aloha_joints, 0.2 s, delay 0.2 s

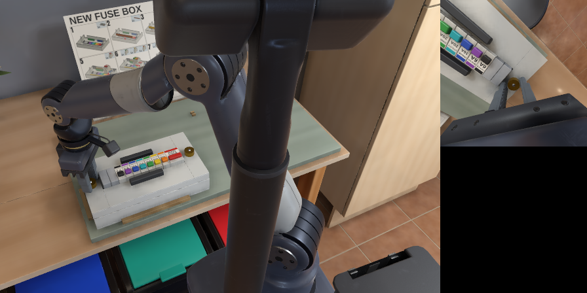R joints -46 32 84 0 64 163, 381 327 94, 0 0 -100, -89 46 0, 30. Torso joints 523. Camera -290 292 806, 66 -28 -70, -36 -93 3
[-0.794, 0.564, 1.462, 0.000, 1.119, 2.840, 0.27, 0.523]

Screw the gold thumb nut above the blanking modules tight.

[-0.793, 0.544, 1.444, -0.001, 1.156, 2.842, 0.26, 0.523]
